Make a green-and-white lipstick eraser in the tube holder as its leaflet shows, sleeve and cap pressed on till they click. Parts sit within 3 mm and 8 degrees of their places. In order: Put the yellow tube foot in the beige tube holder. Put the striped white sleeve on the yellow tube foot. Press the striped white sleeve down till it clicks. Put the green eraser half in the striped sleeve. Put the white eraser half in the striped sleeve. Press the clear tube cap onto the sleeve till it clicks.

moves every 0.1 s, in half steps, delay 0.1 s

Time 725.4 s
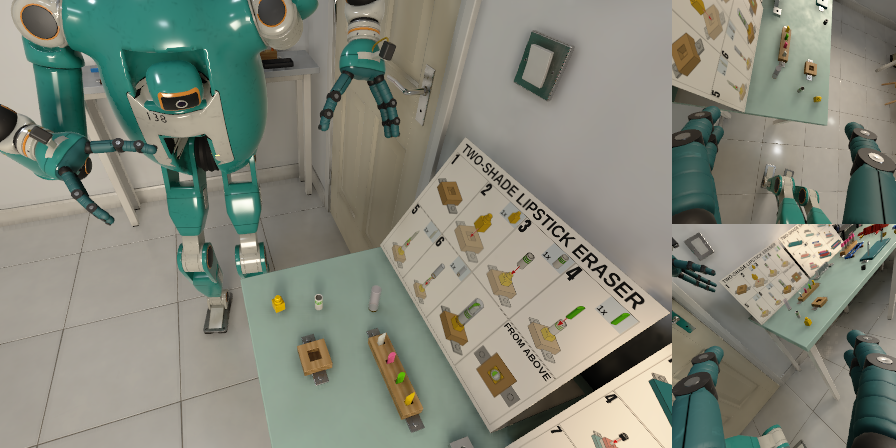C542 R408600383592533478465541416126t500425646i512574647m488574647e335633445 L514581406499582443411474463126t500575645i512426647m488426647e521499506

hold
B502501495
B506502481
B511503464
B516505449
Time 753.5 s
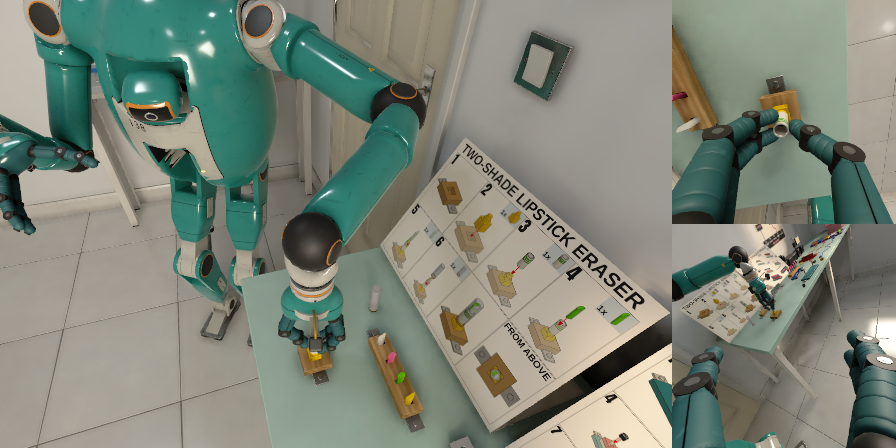C542 R382600374581533451441541430126t500425646i512574647m488574647e332633456 L494638328500600500400500496012t500514646i512485647m488486647e528568394

Li500494500
hold
hold
hold
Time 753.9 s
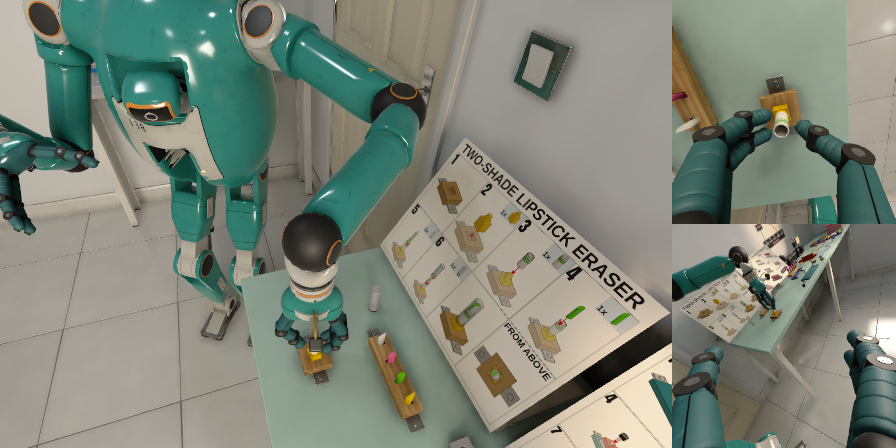C542 R382600374581533451441541430126t500425646i512574647m488574647e332633456 L494638328500600500400500497027t500523646i512478647m488478647e528568394

hold
L500498500
L500484500
L500468500
L500464500
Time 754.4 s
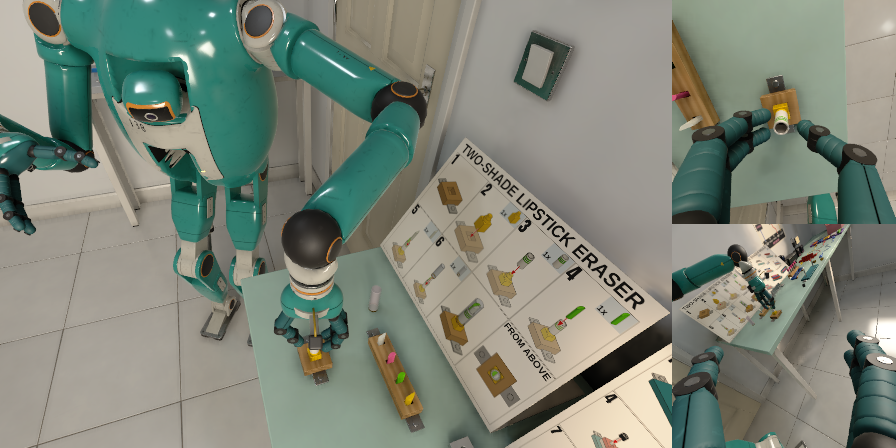C542 R382600374581533451441541430126t500425646i512574647m488574647e332633456 L494634328500600500400500497027t500523646i512478647m488478647e528566394

L500472500
L501484502
hold
L500500500
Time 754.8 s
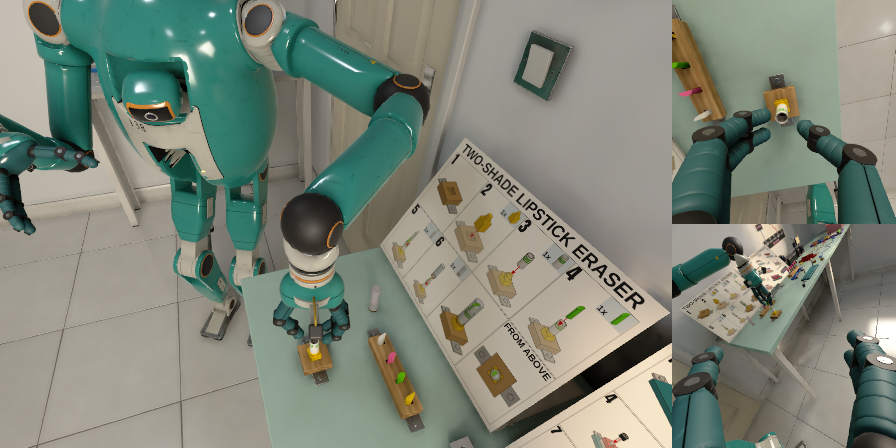C542 R382600374581533451441541430126t500425646i512574647m488574647e332633456 L494630328500600500400500496027t500523646i512478647m488478647e529564394

hold
L502500499t500496500i500504500m500504500
L509500496500494500500t500496499i500503499m500503499
L520500494499486498500t500497500i500503500m500503500
L535500491499476498500t500496499i500502499m500503499
L547498487501470497500t500499500i500501500m500501500
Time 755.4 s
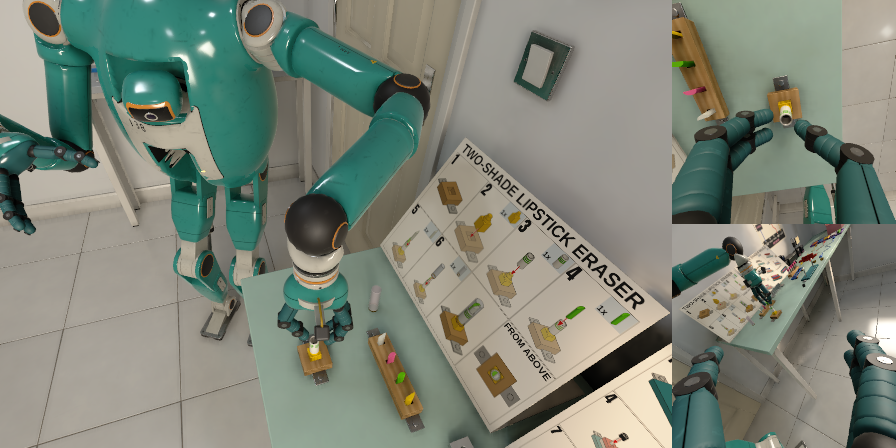C542 R382600374581533451441541430126t500425646i512574647m488574647e332633456 L497630327501600500401501489021t500519645i512481646m488481647e529564395

L553498485501466497500t500501500
L555500484499464498500t500501500
L557500485499464498500t500501500
L557498485501464497500
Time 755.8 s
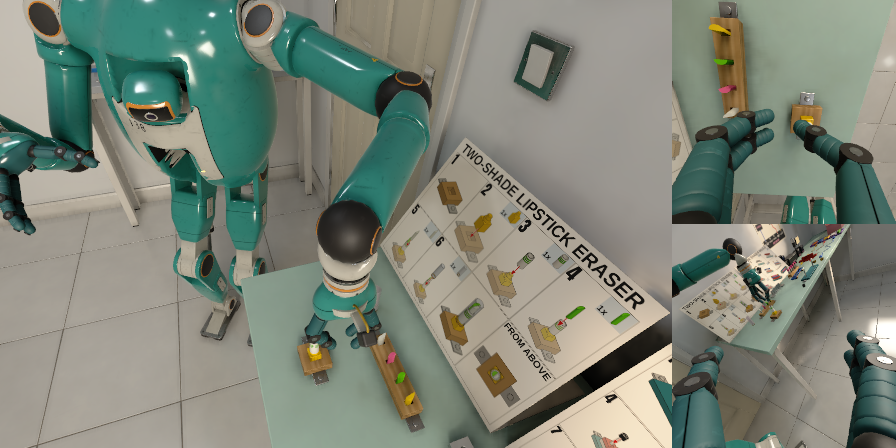C542 R382600374581533451441541430126t500425646i512574647m488574647e332633456 L509630324502600500407502463020t500519645i512482646m488482646e530564395

L556498483501464497500
L555502481501464497500
L555512484499466498500
L551522486498472497500
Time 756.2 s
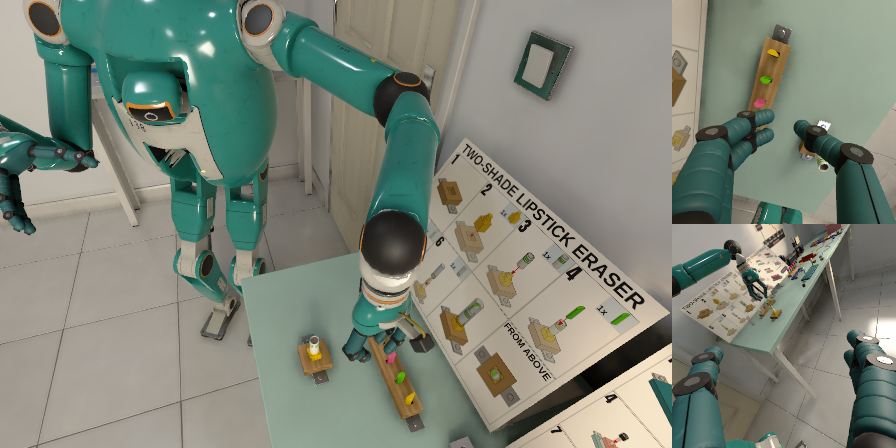C542 R382600374581533451441541430126t500425646i512574647m488574647e332633456 L522630320504600501421504439020t500519645i512482646m488482646e528564393

L539530490501484497500
L524528493
L511518498
hold
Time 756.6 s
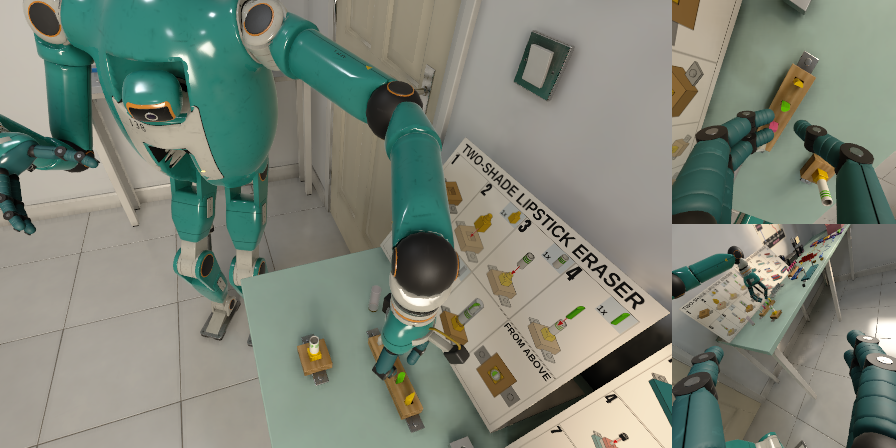C542 R382600374581533451441541430126t500425646i512574647m488574647e332633456 L529636318504600502427505432020t500519645i512482646m488482646e525567391

L500500500
hold
L499502498
L499510498
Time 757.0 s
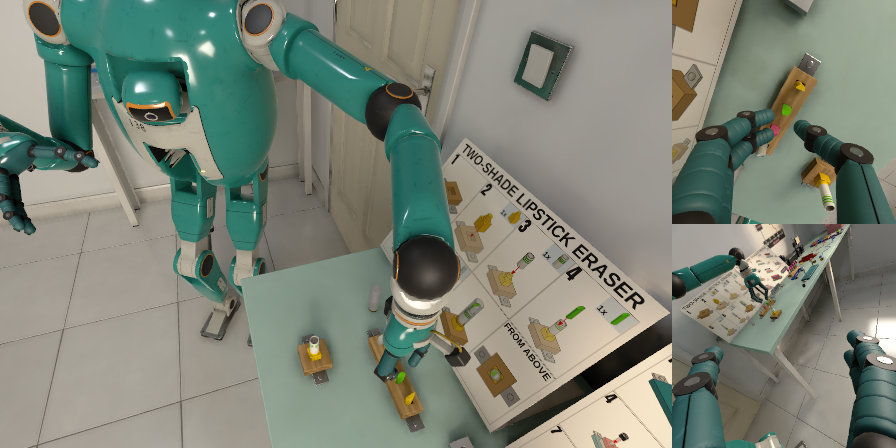C542 R382600374581533451441541430126t500425646i512574647m488574647e332633456 L529636318505600502427505432020t500519645i512482646m488482646e525567391

L501520497
L501528497497502499500
L499528498
L500522500500500500500
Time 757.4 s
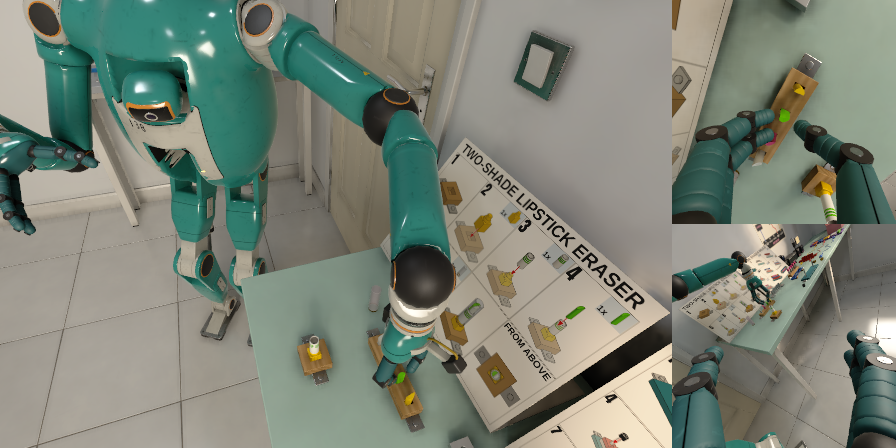C542 R382600374581533451441541430126t500425646i512574647m488574647e332633456 L529641318505600501426504432020t500519645i512482646m488482646e525570391

L500516500
hold
hold
L500500500t500496500i500503500m500504500
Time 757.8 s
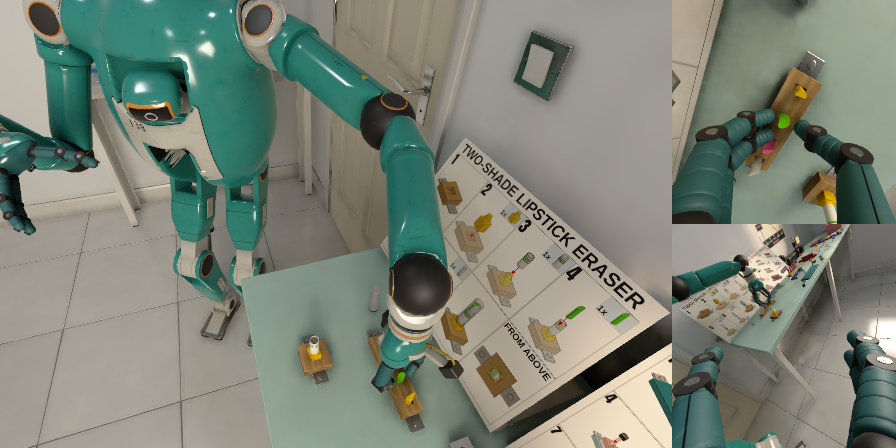C542 R382600374581533451441541430126t500425646i512574647m488574647e332633456 L529643318505600501427504432020t500519645i512482646m488482646e524571390

Lt500495500i500504500
Li500504500m500505500
Lt500495500i500504500m500505500
Lt500495500i500504500m500505500
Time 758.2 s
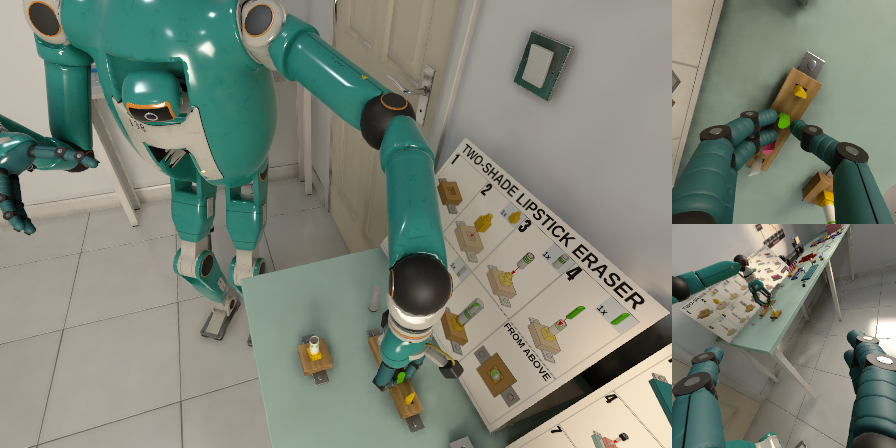C542 R382600374581533451441541430126t500425646i512574647m488574647e332633456 L529643318505600501427504432011t500514645i512486646m488487646e524571390

Li500504500m500505500
Lt500495500i500504500m500505500
Lt500501500i500499500m500505500
Lt500501500i500499500m500505500
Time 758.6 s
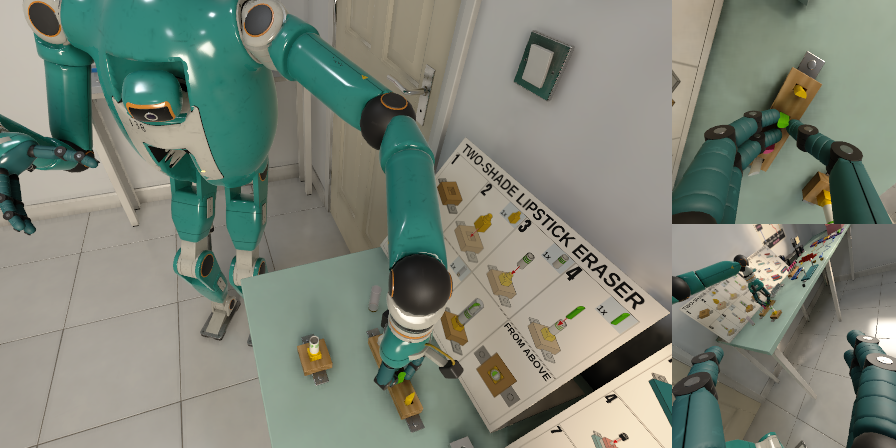C542 R382600374581533451441541430126t500425646i512574647m488574647e332633456 L529643318505600501427504432004t500511646i512487647m488492647e524571390

Lt500498499i500503499m500500499
Li500503499
hold
hold
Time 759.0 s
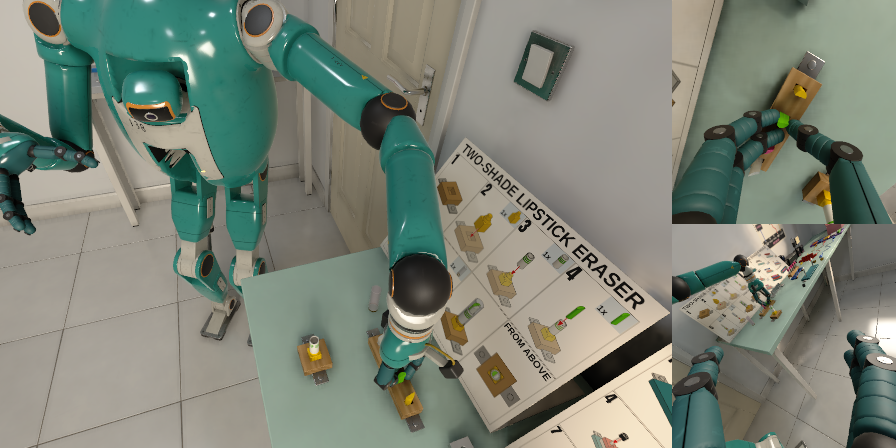C542 R382600374581533451441541430126t500425646i512574647m488574647e332633456 L529643318505600501427504432003t500511646i512487647m488493646e524571390

L500482500
L497462499
L485440503
L471430510
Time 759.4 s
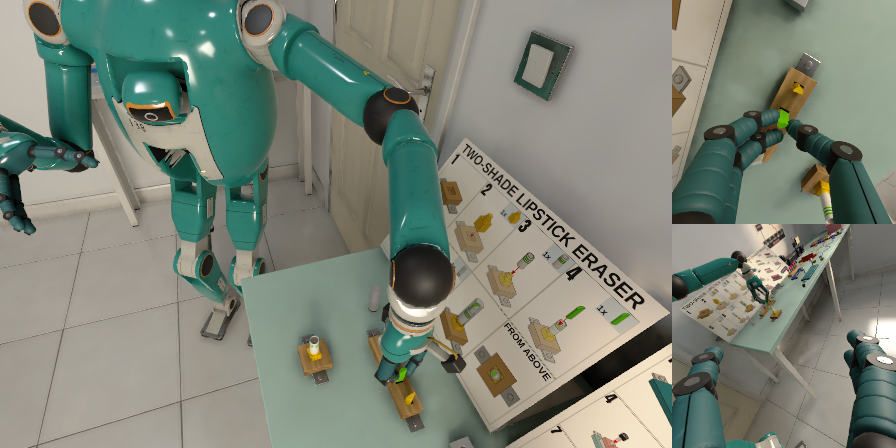C542 R382600374581533451441541430126t500425646i512574647m488574647e332633456 L528636318505600501427504432004t500511646i512487647m488492646e526567392

L446440520
L423460526502500499500
L409482531
L405494531500502500500
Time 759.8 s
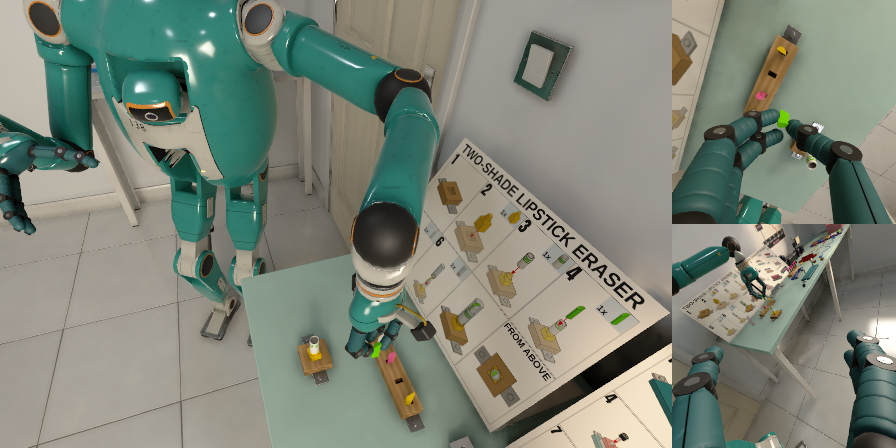C542 R382600374581533451441541430126t500425646i512574647m488574647e332633456 L513626323506600501427505432004t500511646i512487647m488492646e530562395

L411500530500502500500
L423502526502500499500
L442502518
L462500512
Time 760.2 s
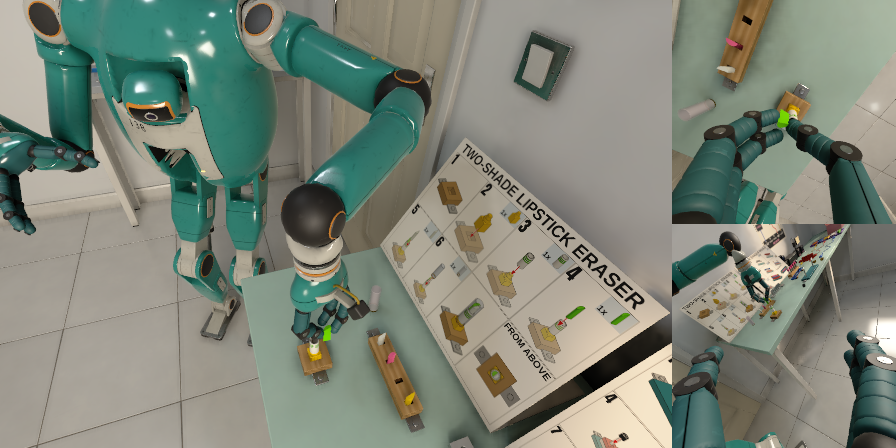C542 R382600374581533451441541430126t500425646i512574647m488574647e332633456 L496626329507600501426506433004t500511646i512487647m488492646e528563394

L482500505
hold
hold
hold
L500502500500498500500
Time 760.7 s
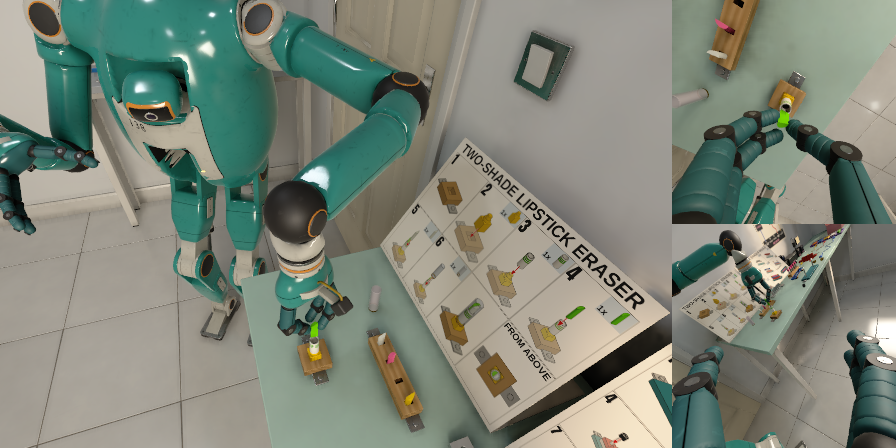C542 R382600374581533451441541430126t500425646i512574647m488574647e332633456 L493626330507600501426506433004t500511646i512487647m488492646e528563393

L502504499502494499500
L502506499
L499506498500496500500
L499508498
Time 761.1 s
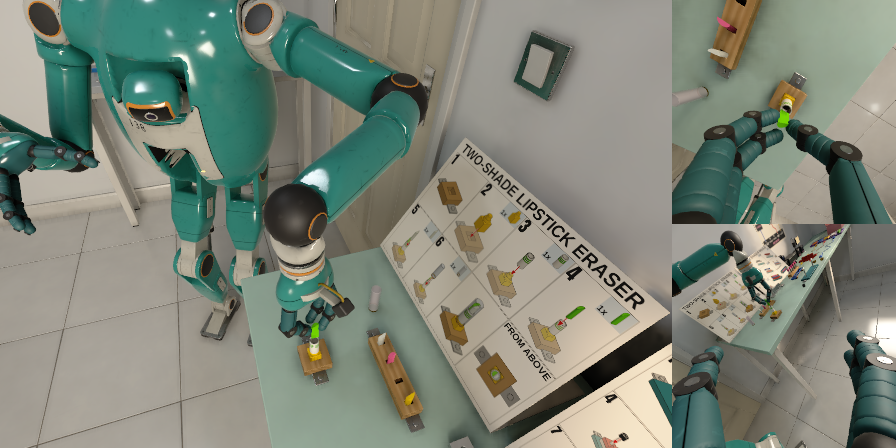C542 R382600374581533451441541430126t500425646i512574647m488574647e332633456 L494627330507600502428507431004t500511646i512487647m488492646e528564393

L500510500
L500514500
L500516500
L500516500
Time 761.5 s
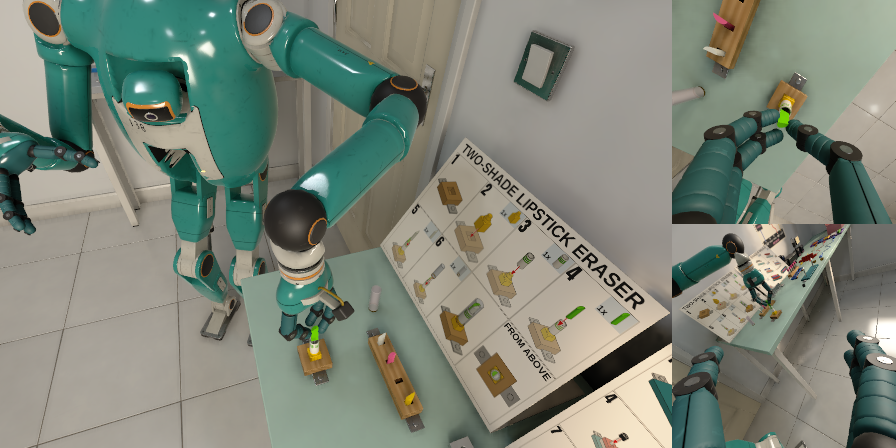C542 R382600374581533451441541430126t500425646i512574647m488574647e332633456 L493630329507600502429506430004t500511646i512487647m488492646e527565393

L501516502
L501514502
L500510500
hold
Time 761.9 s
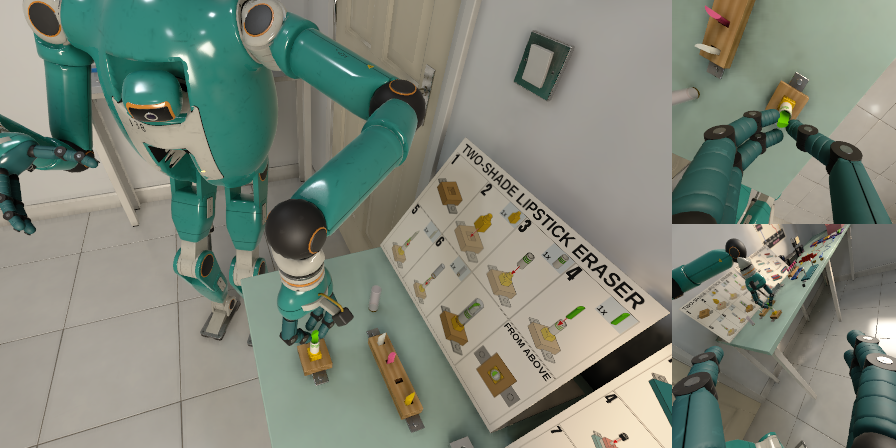C542 R382600374581533451441541430126t500425646i512574647m488574647e332633456 L494633330507600502429506430004t500511646i512487647m488492646e527567393

hold
L500500500
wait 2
Lt500499500i500501500
Lt500501500i500499500m500499500
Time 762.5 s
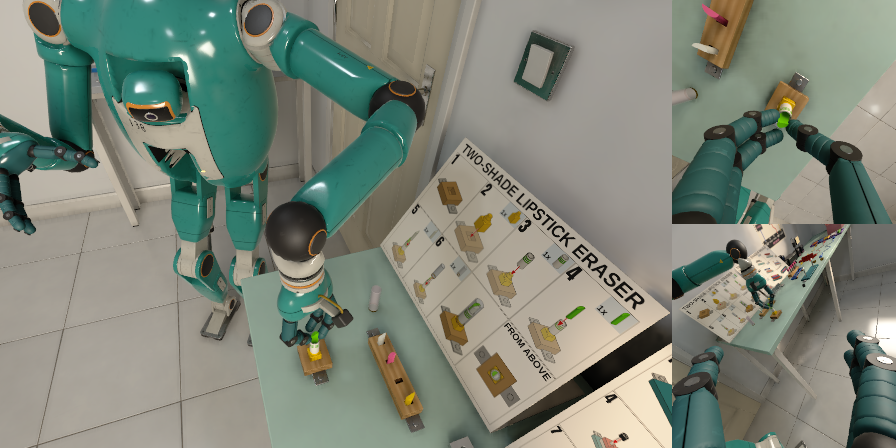C542 R382600374581533451441541430126t500425646i512574647m488574647e332633456 L494634330507600502429506430004t500511646i512487647m488492646e527567393

Lt500502500i500498500m500497500
Lt500504500i500496500m500496500
Lt500505500i500495500m500495500
Lt500507500m500493501
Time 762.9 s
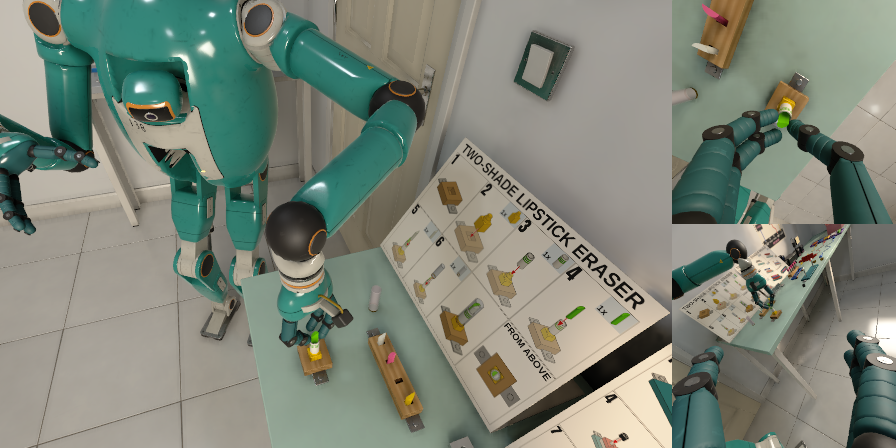C542 R382600374581533451441541430126t500425646i512574647m488574647e332633456 L494633330507600502429506430009t500513646i512485647m488490646e527567393

Li500498500m500494501
Lm500495501
hold
L500498500
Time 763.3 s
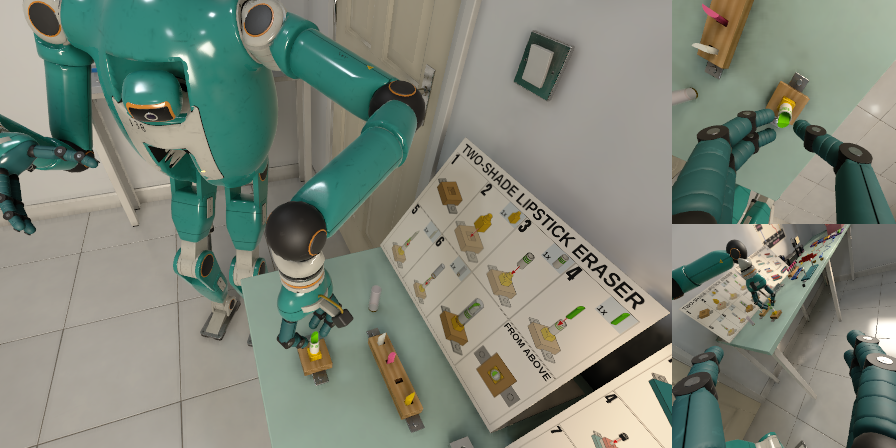C542 R382600374581533451441541430126t500425646i512574647m488574647e332633456 L494633330507600502429506430020t500519646i512482647m488483647e527567393

L500484500
L500468500
L500462500
L498468501
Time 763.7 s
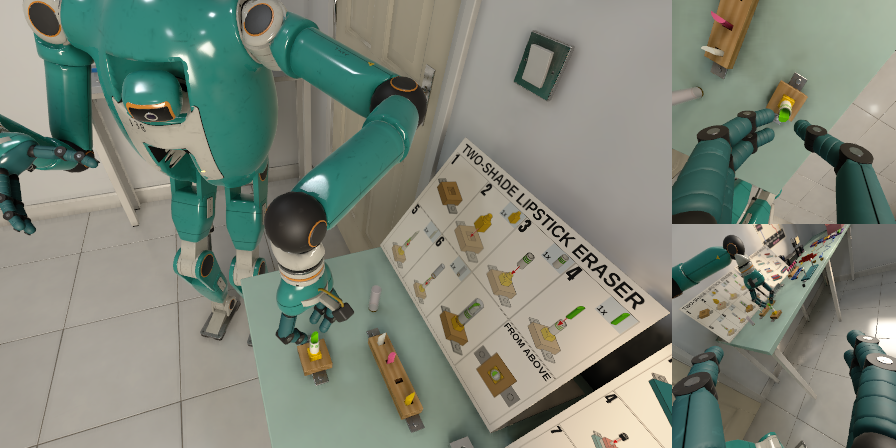C542 R382600374581533451441541430126t500425646i512574647m488574647e332633456 L494628330507600502429506430020t500519646i512482647m488482647e528564393

L498482501
L500494500
hold
hold
L514496503
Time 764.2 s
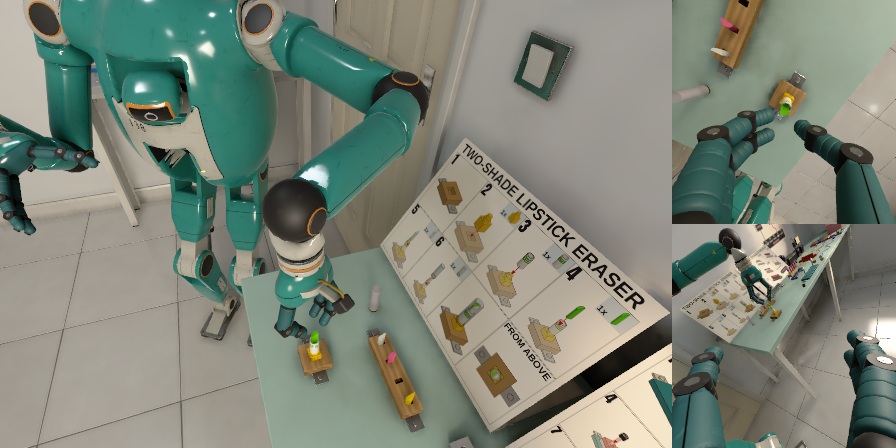C542 R382600374581533451441541430126t500425646i512574647m488574647e332633456 L493625330507600502429506430020t500519646i512482647m488482647e528563393

L531492506501502502500
L553494510
L572500513499502503500
L588508515
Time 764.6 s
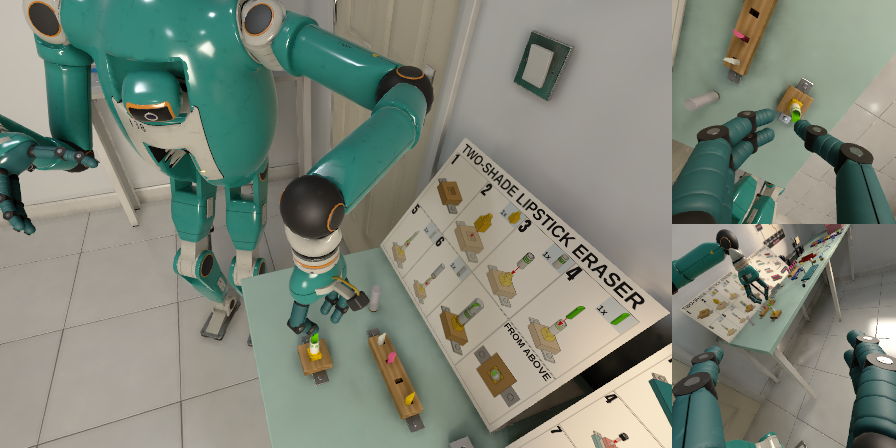C542 R382600374581533451441541430126t500425646i512574647m488574647e332633456 L502624331506600502428506431020t500519646i512482647m488482647e533560398

L591520515499502503500
L578536514
L558546511
L536542507
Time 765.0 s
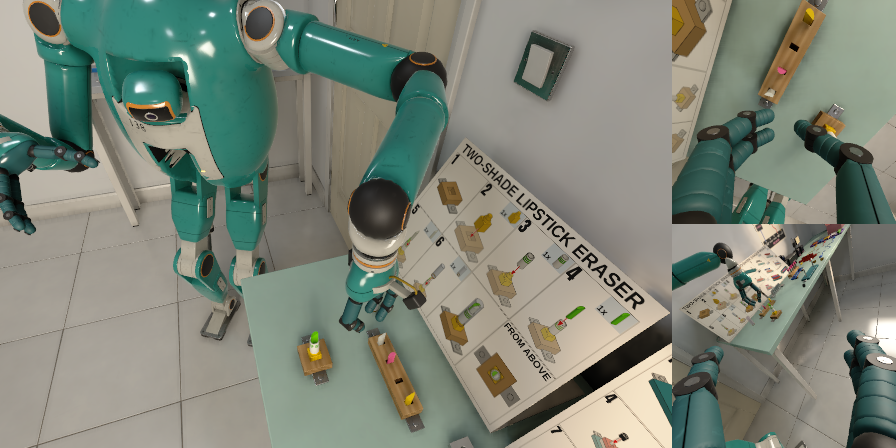C542 R382600374581533451441541430126t500425646i512574647m488574647e332633456 L520630334504600502427504431020t500519646i512482647m488482647e537560405

L519530504
L508516502
hold
hold
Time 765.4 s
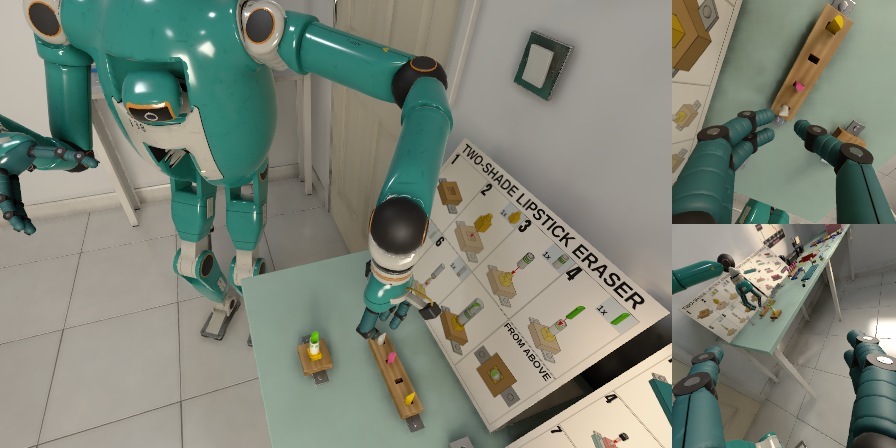C542 R382600374581533451441541430126t500425646i512574647m488574647e332633456 L524636335504600502427504431020t500519646i512482647m488482647e538561405

hold
L500510500499504498500
L499522498
L497528499500504500500
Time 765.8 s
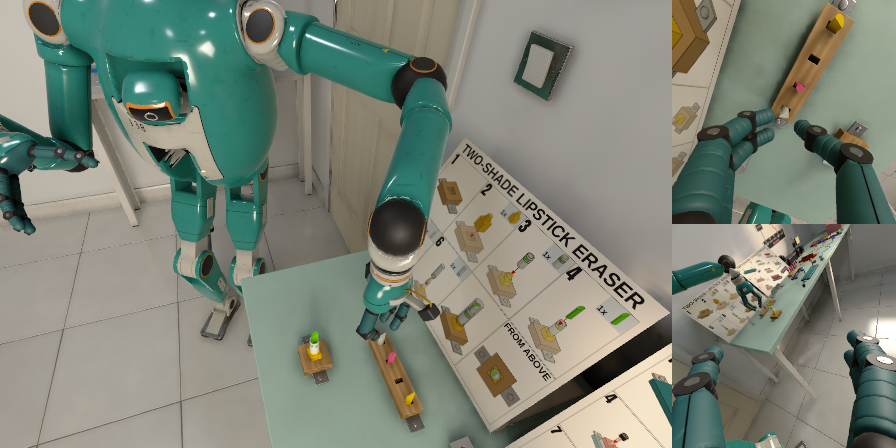C542 R382600374581533451441541430126t500425646i512574647m488574647e332633456 L524638335505600501426505433020t500519646i512482647m488482647e537562405

L498528501
L500524500
L502518499
hold
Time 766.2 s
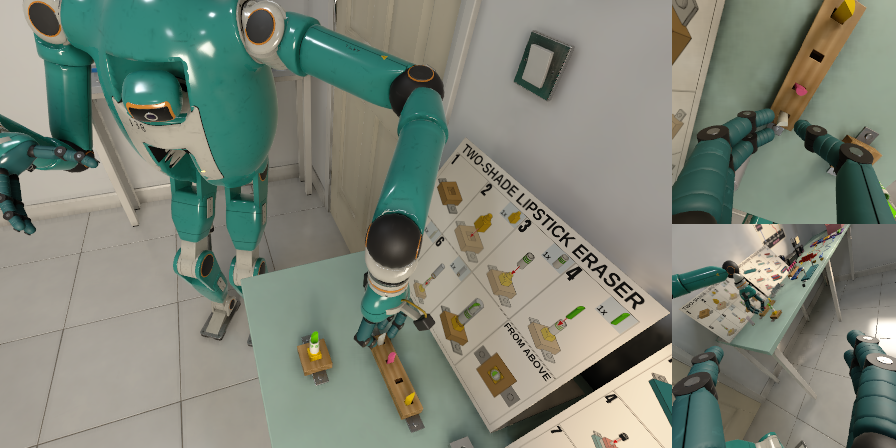C542 R382600374581533451441541430126t500425646i512574647m488574647e332633456 L524643335505600501425505434020t500519646i512482647m488482647e537565404

L500502500
Lt500495500i500505500m500504500
Lt500494500i500506500m500505500
Li500506500m500505500
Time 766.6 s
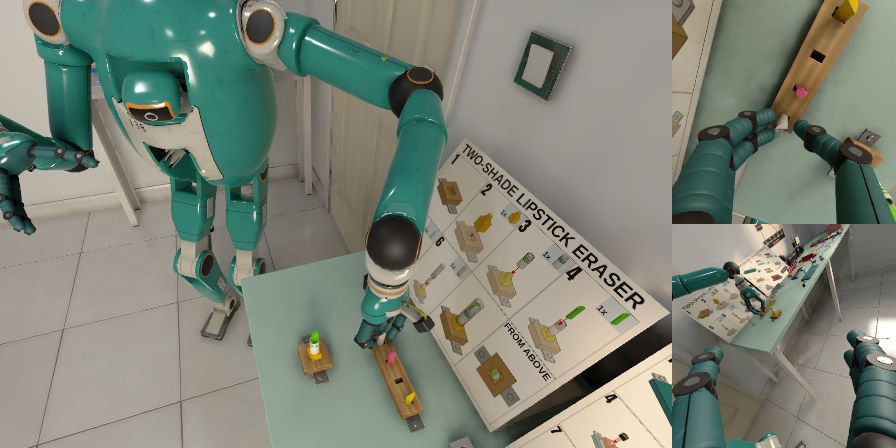C542 R382600374581533451441541430126t500425646i512574647m488574647e332633456 L524644335505600501425505434014t500516646i512485647m488485647e537565404

Lt500494500i500506500m500505500
Lt500494500i500506500m500505500
Lt500494500i500506500m500505500
Lt500500499i500501499m500505500
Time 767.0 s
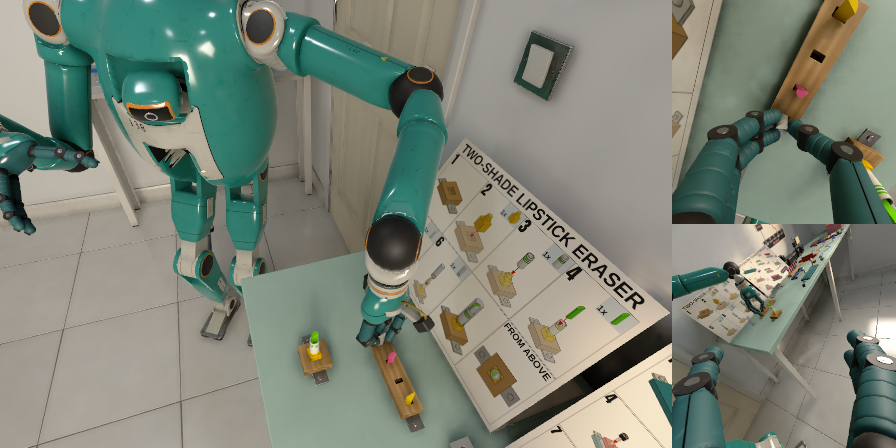C542 R382600374581533451441541430126t500425646i512574647m488574647e332633456 L524644335505600501425505434004t500511646i512489648m488490647e537565404

Lm500506500
Lt500496498i500505498m500501499
Lt500495499i500505499
hold
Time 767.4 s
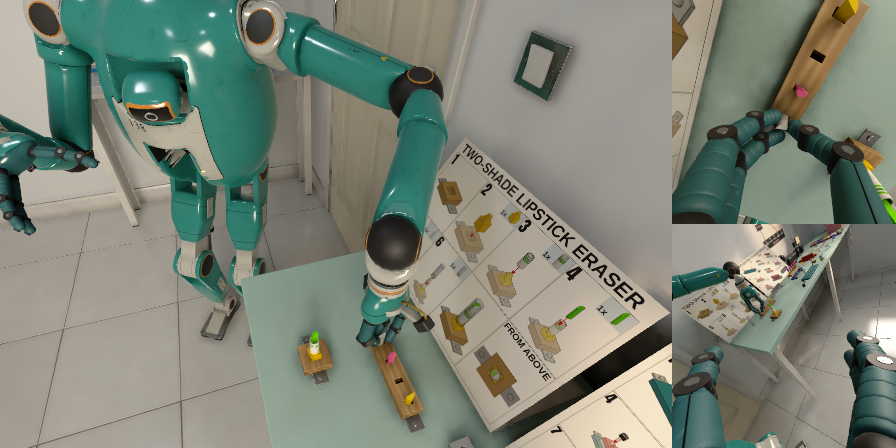C542 R382600374581533451441541430126t500425646i512574647m488574647e332633456 L524644335505600501425505434001t500510645i512490647m488494646e537565404

hold
Lt500497499
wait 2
L500486500
L497470499
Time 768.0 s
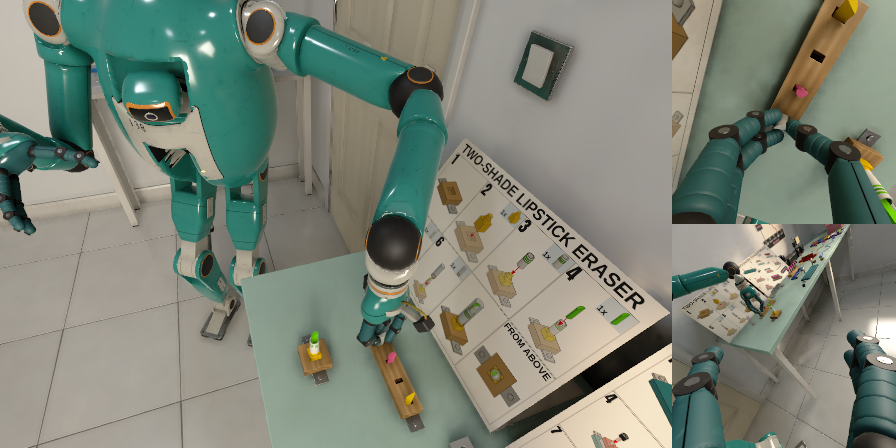C542 R382600374581533451441541430126t500425646i512574647m488574647e332633456 L524643335505600501425505434002t500510646i512489648m488493646e537564404

L492450498
L481438496502498499500
L458442488503494498500
L436456481506492498500
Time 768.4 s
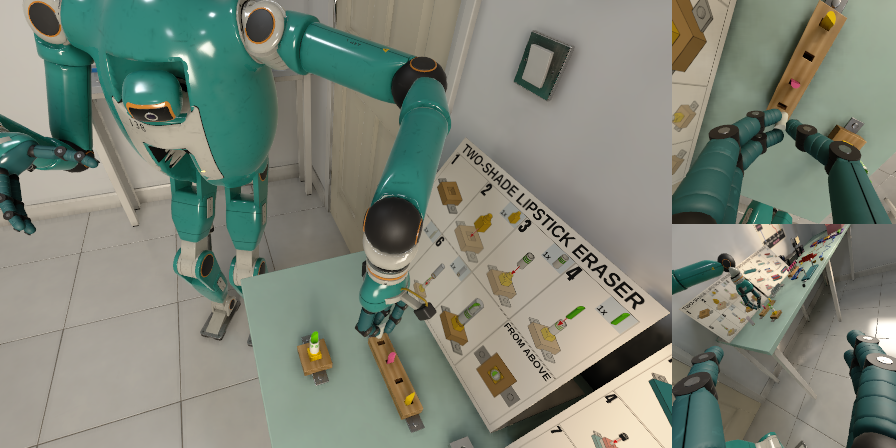C542 R382600374581533451441541430126t500425646i512574647m488574647e332633456 L520632334506600502426505433002t500510646i512489648m488493646e536560403

L421474477509492499500
L418486476509490496500
L425494479508490497500
L436494481506492498500
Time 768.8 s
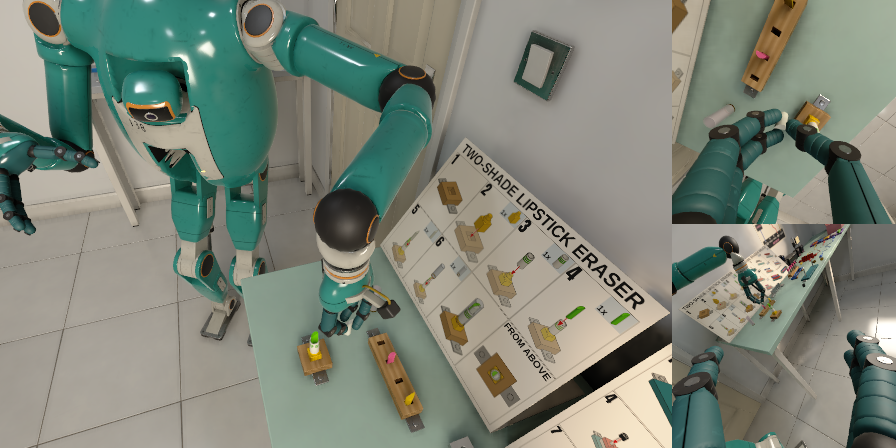C542 R382600374581533451441541430126t500425646i512574647m488574647e332633456 L503626329507599508431511428002t500510646i512490648m488493646e527563392

L453496489503494498500
L468498493502496499500
L485498496
hold
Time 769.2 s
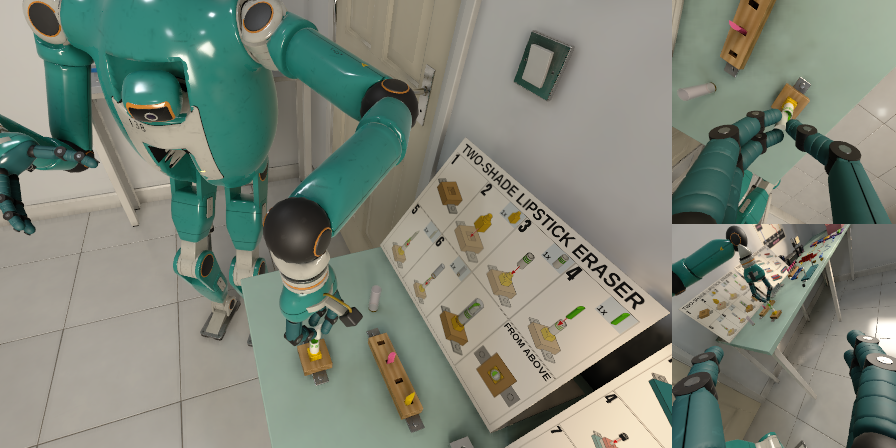C542 R382600374581533451441541430126t500425646i512574647m488574647e332633456 L494626327508599511434514426002t500510646i512490648m488493646e522565388

hold
hold
hold
L499506503499498498500
L501510504495498496500
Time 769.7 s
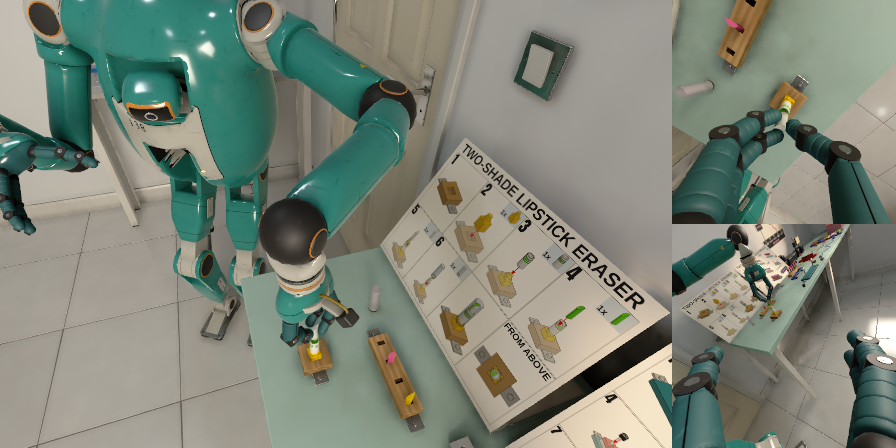C542 R382600374581533451441541430126t500425646i512574647m488574647e332633456 L494626327509599510435513425002t500510646i512490648m488493646e523565388

L501510504
L499510503497498499500
L498510501
L500510500
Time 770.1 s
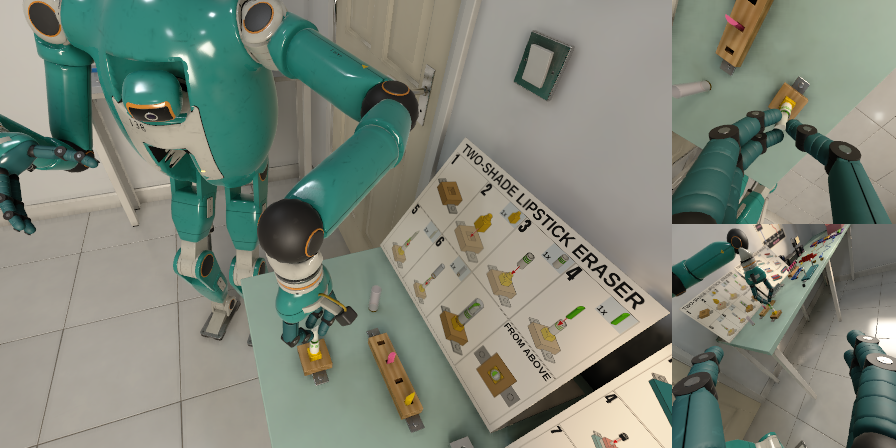C542 R382600374581533451441541430126t500425646i512574647m488574647e332633456 L494628328510599508436512424002t500510646i512490648m488493646e524566389

L500514500
L500518500
L500516500499502498500
L500514500499504498500
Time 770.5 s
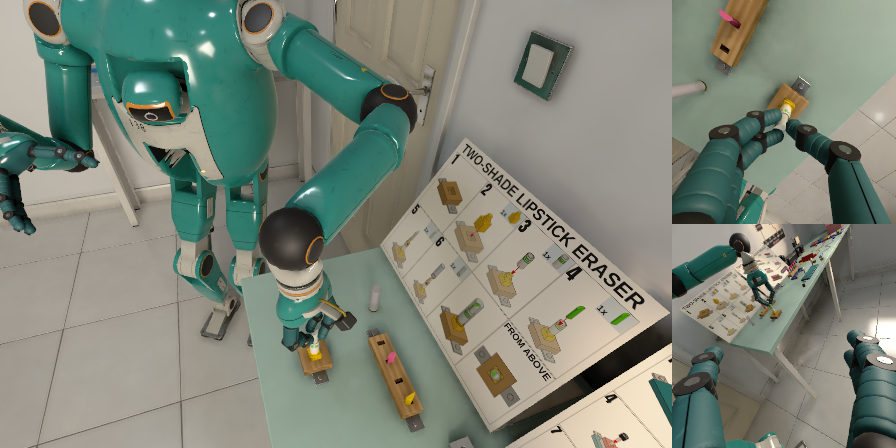C542 R382600374581533451441541430126t500425646i512574647m488574647e332633456 L494632328510599508435512425002t500510646i512490648m488493646e523567389

L500512500500506500500
L501512502500506500500
hold
L500502500
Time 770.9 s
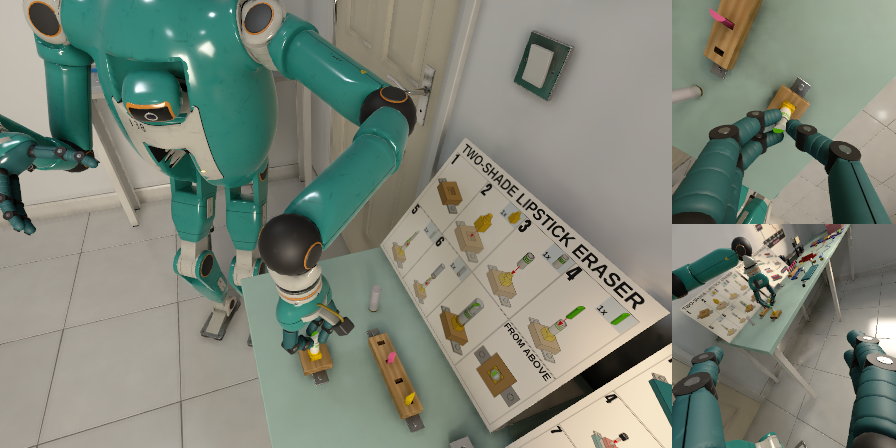C542 R382600374581533451441541430126t500425646i512574647m488574647e332633456 L494634328511599507433512427001t500510646i512490648m488493646e523568389

hold
hold
Lt500498499i500504498
Lt500499500i500501500
Lt500501500i500499500m500499500
